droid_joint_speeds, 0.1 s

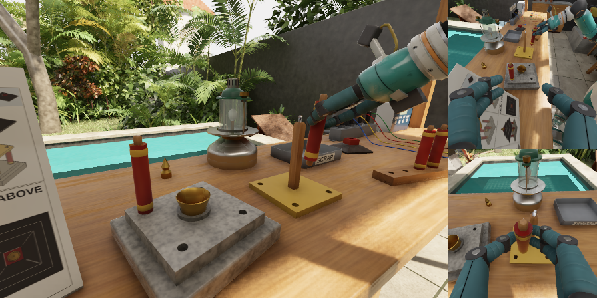R joints 25 58 -1 128 -131 69 -65, 510 -280 1037, 79 25 -56, 31 -95 1, 16, tips 0 -16 144, 12 16 146, -12 18 146. L joints 28 80 5 131 -68 56 -104, 378 174 1140, 36 -77 -53, -91 -42 -1, 63, tips 0 41 145, 12 -40 147, -12 -39 146. Torso joints 482. Base. Head -14 16. Camera 199 -23 1084, 93 -23 -28, -24 -97 0

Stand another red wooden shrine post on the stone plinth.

[0.48, -0.27, -0.53, 0.00, -0.04, 0.09, -0.03, 0.99, 0.000, 0.000, 0.000, 0.000, 0.000, 0.000, 0.000, 0.000, 0.000, 0.00, 0.00, 0.00, 0.00, 0.00, 0.00, 0.00, 0.50, 0.000, 0.000, 0.000, 0.000, 0.000, 0.000, 0.000, 0.000, 0.000, 0.000, 0.000, 0.000, 0.00, 0.00, 0.00]
